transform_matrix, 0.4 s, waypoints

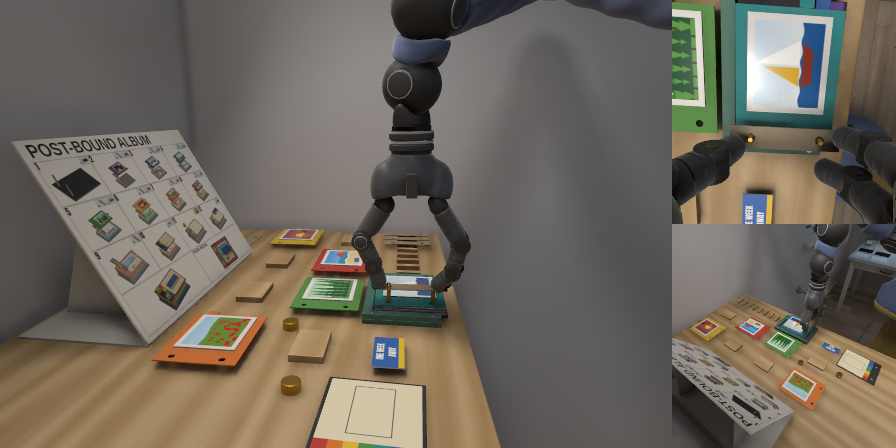R 553 -236 67, -2 -1 -100, -94 -35 2, 68, tips 0 -46 176, 15 51 178, -15 38 174. Base. Camera 347 365 295, 46 -85 -23, -88 -48 -1
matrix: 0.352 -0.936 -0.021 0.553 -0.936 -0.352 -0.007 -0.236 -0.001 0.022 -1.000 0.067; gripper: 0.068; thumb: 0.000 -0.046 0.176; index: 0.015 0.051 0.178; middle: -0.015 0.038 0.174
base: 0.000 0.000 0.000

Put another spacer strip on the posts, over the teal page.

matrix: 0.352 -0.936 -0.021 0.552 -0.936 -0.352 -0.007 -0.235 -0.001 0.022 -1.000 0.066; gripper: 0.053; thumb: 0.000 -0.040 0.175; index: 0.015 0.044 0.178
